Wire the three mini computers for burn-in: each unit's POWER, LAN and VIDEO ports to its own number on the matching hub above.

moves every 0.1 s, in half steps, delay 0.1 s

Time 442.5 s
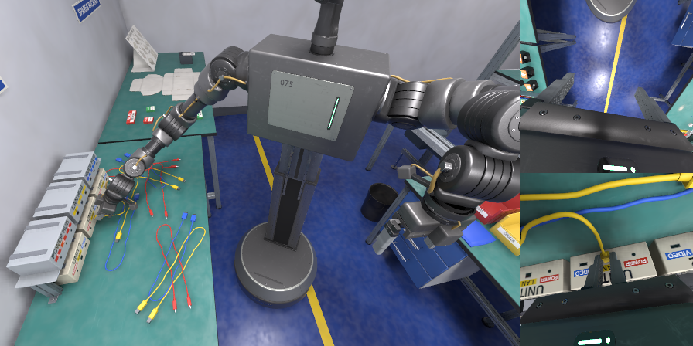C545 R343715388436575485523500403014e419643454 L581612306500600500599500513110e640527312

R497498501500502500500
R499498502
hold
hold
R494500499
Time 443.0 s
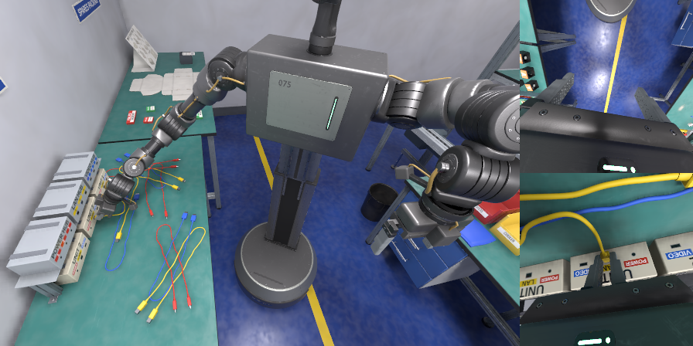C545 R343715388436576485522500402014e419643454 L580612306500600500599500514110e640527312

R488500498
R479500496498502504500
R471498494498502508500
R469498495497502510500
R471498494
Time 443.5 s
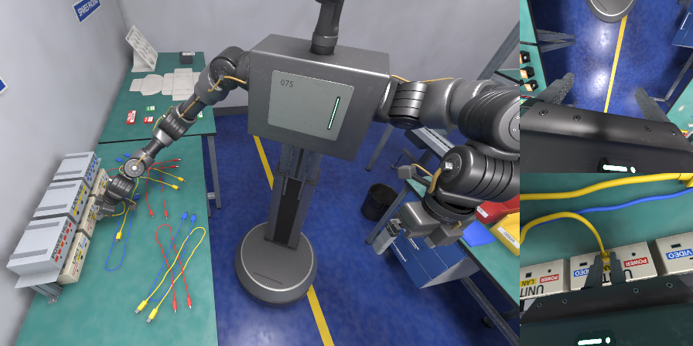C545 R342715388435575486522500402014e419643453 L581612306500600500599500514110e640527312

R488498498499500502500
R497498501500500496500
R504498502
R508500502
R510500503
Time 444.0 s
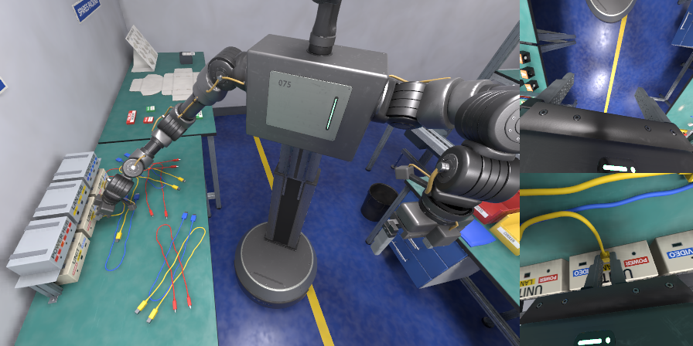C545 R342715388436575486522500402014e419643454 L580612305500600500599500514110e640527312

hold
hold
hold
R508500502501500498522
hold
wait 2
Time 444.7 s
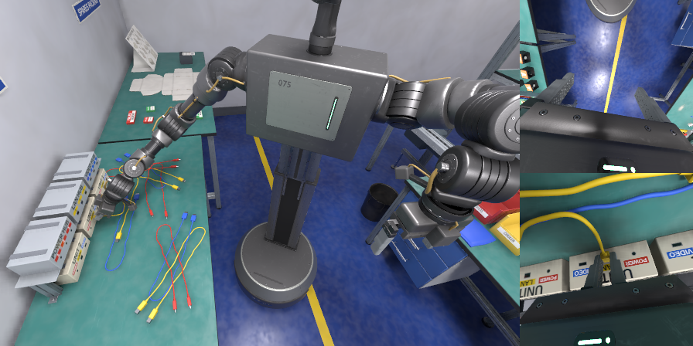C545 R343716388436575486522500402028e420643454 L580612306500600500599500513110e640527312

hold
hold
R502492501
R506480501
R511466510501508498500
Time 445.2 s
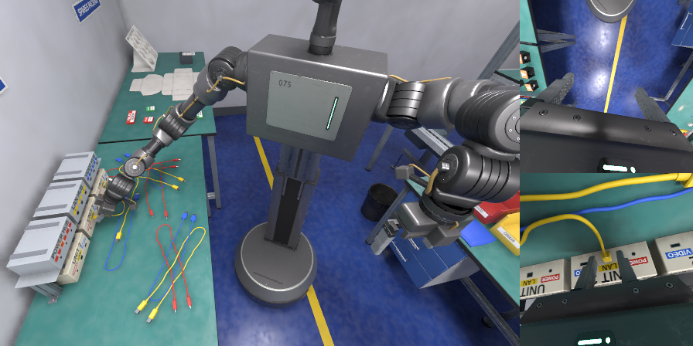C545 R343715389436575486522500402036e420643455 L580612306500600500599500513110e640527312

R516460522501524494500
R518464534501544489500
R521478542499560484500
R521488547499570481500
R522496550497574480500
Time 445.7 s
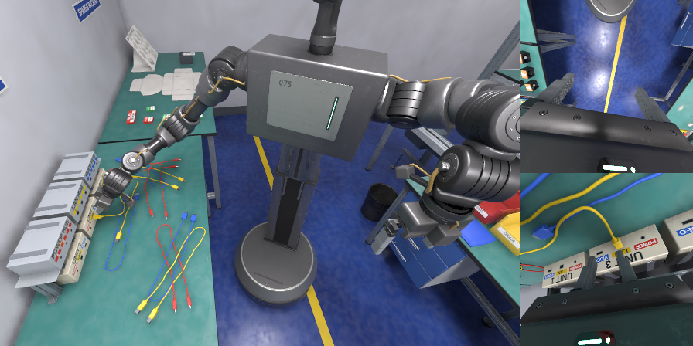C545 R347707396441580505491499400036e423646455 L581612306500600500599500514110e640527312

R521502551496576482500
R523506550493576483500
R524506549490576484500
R525508547488576485500
R524510544487576486500
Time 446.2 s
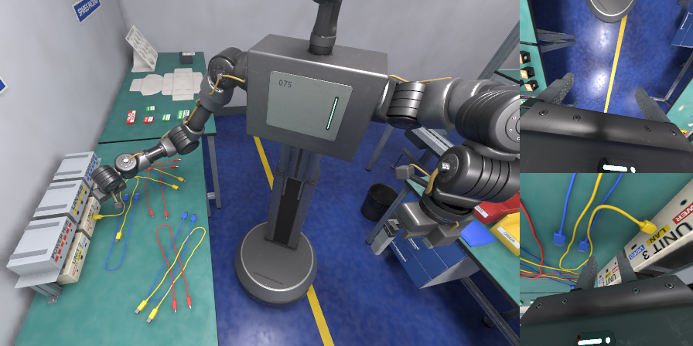C545 R352707408465589530434499425036e430653443 L580612306500600500599500513110e640527312

R522510541486576488500
R520508535487570491500
R517508529490554493500
R512506520493534496500
R505502512496516498500
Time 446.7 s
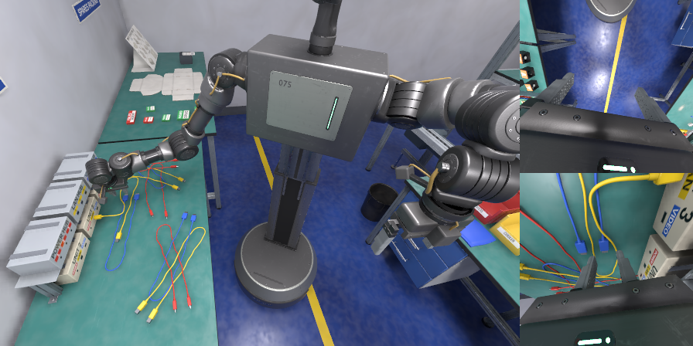C545 R357710416490594532404500471036e431655436 L580612306500600500599500513110e640527312

hold
hold
hold
R500500500502500501471
hold
R500500500500500500500
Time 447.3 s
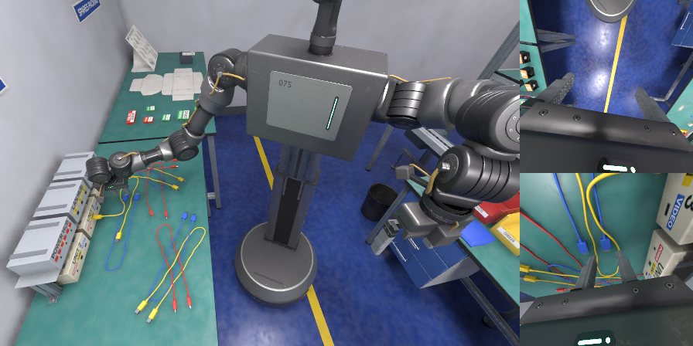C545 R358710417492595531403500475036e431655436 L580612306500600500599500514110e640527312

hold
R500500500
hold
R503500499500506500500
R510498498500516500500
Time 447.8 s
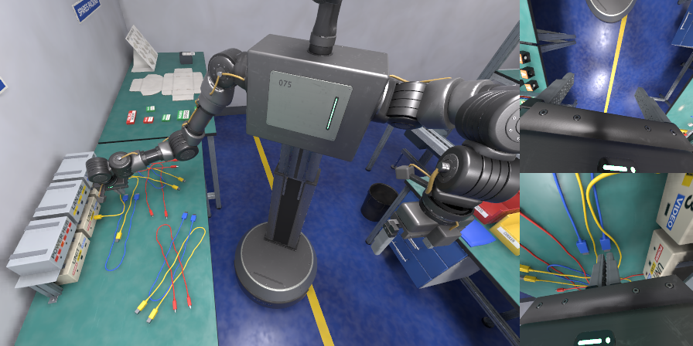C545 R358710417492595531403500475003e431655436 L580612306500600500599500514110e640527312

R513512498500518500500
R508536497500512500500
R503548499
R500538500
R498522504
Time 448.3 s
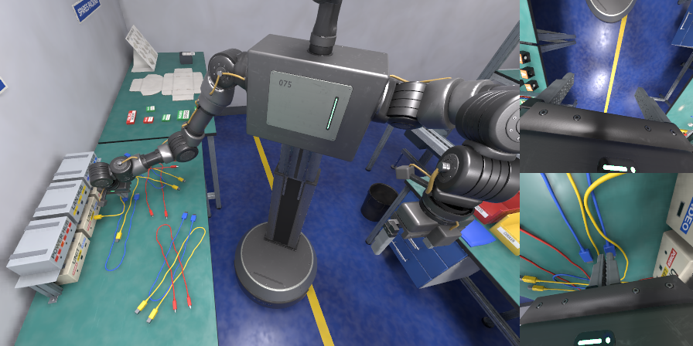C545 R359716417495595532401500484003e431655434 L580612306500600500599500514110e640527312

R495510509
R491502513
R490498515
hold
R497500496
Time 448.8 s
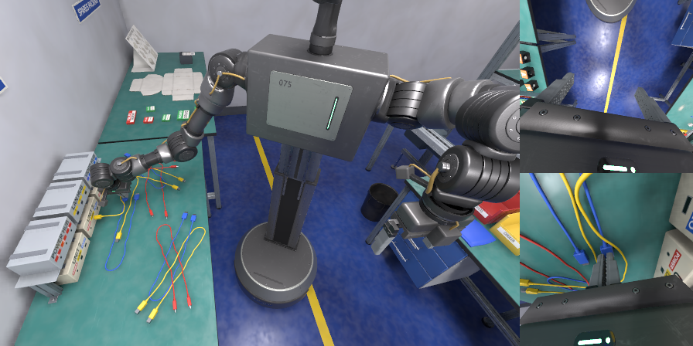C545 R358718419495595532401500484003e430654434 L580612306500600500599500514110e640527312

R500500491
hold
hold
hold
R500500500500500500519
hold
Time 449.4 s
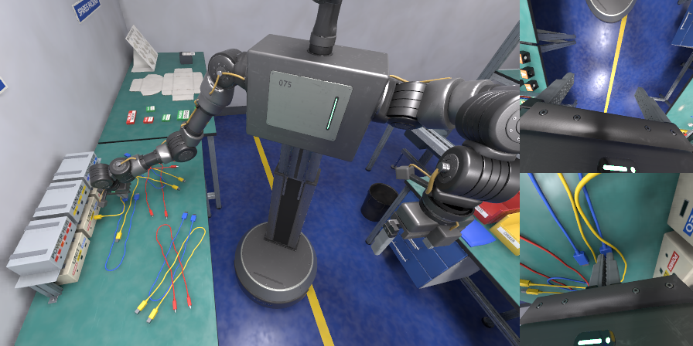C545 R358718418495595532401500484003e430654433 L580612306500600500599500514110e640527312

hold
hold
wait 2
R497498496500498500500
R497500494500494500500
R497504496
